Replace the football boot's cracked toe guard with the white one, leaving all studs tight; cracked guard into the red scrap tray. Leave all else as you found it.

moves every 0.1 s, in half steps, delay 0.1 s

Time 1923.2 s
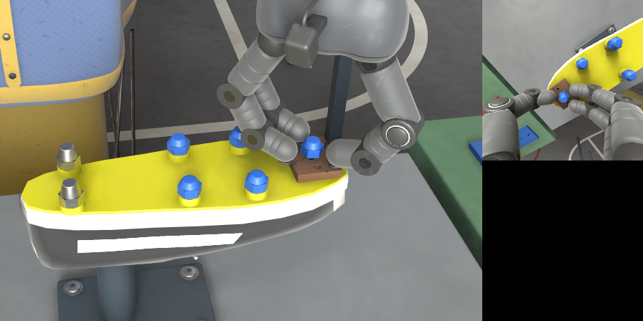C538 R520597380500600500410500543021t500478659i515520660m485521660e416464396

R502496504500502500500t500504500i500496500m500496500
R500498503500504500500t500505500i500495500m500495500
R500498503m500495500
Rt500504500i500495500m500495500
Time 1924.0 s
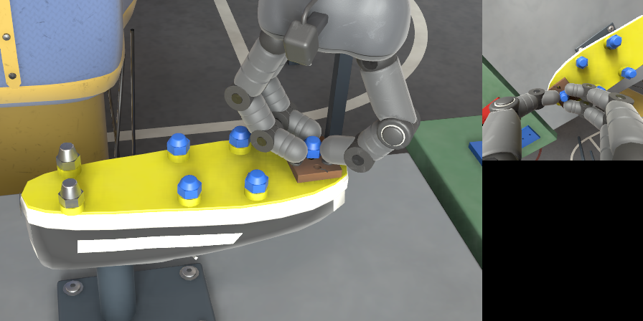C538 R521597381500600500411500545006t500484659i515512660m485512660e417464396

Rt500500499i500499499m500499499
R500498500500498500500t500503499i500498499m500499499
R500498500500496500500t500505498i500497498m500499498
Rt500503499i500498499
Rt500500499i500499500m500499500
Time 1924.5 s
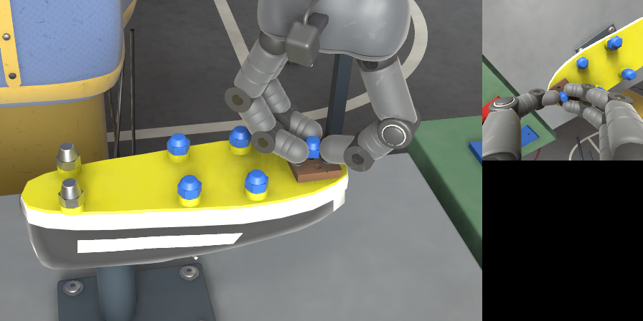C538 R521597381500600500410500543004t500485658i515511660m485511660e417464396

R500498503t500498500i500502500m500501500
Rt500496500i500503500m500502500
Rt500495500i500504500m500504500
Rt500495500i500505500m500505500
R499498502i500507500m500509500
Rm500507500
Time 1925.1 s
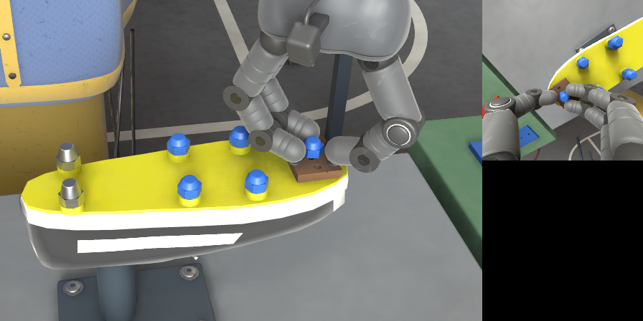C538 R521597381500600500410500543013t500479658i515515660m485515660e417464396

Rm500504500
hold
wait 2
R500498503498502499500t500505500i500496500m500495500
R500498503498504499500t500506500i500495500
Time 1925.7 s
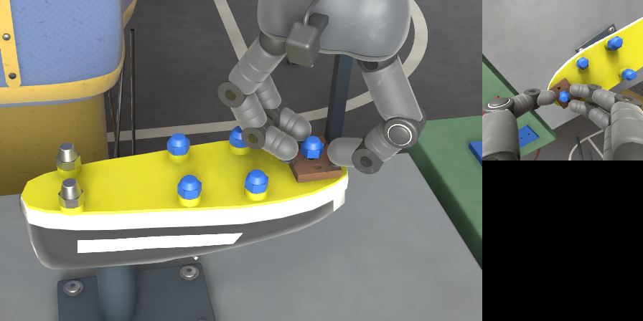C538 R521597381500600500410500543021t500478658i515521660m485521660e417464396

Ri500495500m500495500
Rt500504500i500495500m500495500
Ri500495500m500495500
Rt500503500i500495500m500495500
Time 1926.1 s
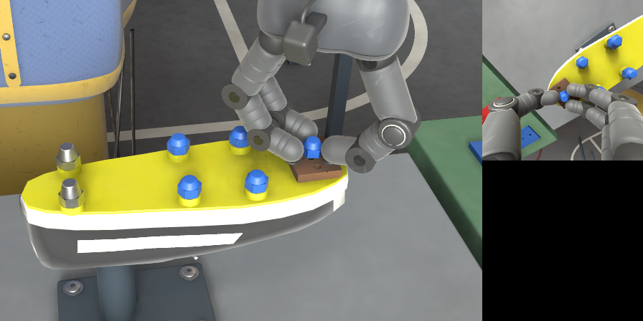C538 R521597381500600499411501545008t500484658i515515660m485514660e416464396

Rt500498500i500495500m500495500
Ri500501500m500494500
R499498502500498500500t500501499i500499499m500499499
Rt500504498i500498498m500498497
